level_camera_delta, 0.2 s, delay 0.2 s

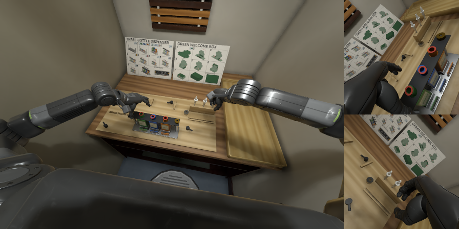R 217 461 374, 0 100 0, -6 0 100, 24, tips 14 28 124, 24 66 125, 6 67 125, -10 41 66, -22 39 59. L -175 505 376, 0 100 0, -66 0 -75, 96, tips 15 12 123, 23 -106 124, 6 -105 125, -10 -40 66, -21 -39 59. Base. Camera 689, 0 82 57, 100 0 0

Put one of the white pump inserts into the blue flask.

R500504519500497500501t500500500i501500500m500501500r500500500l500500499 L493492512500498500492t500490501i501511501m500506500r500500500l500500500 B500500500
